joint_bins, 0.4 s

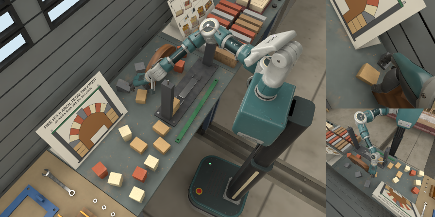R joints 85 30 -116 84 46 -43 62, 643 -80 83, 4 -14 -99, 95 32 -1, 71, tips 15 4 124, 23 89 126, 6 90 125, -10 40 66, -22 39 59. Torso joints 820. Base. Camera 151 671 1369, 22 -46 -86, -90 -43 1

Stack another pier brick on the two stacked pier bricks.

120 127 129 124 118 131 134 188 128 128 128 128 128 128 128 128 128 128 128 128 128 128 128 128 128 128 128
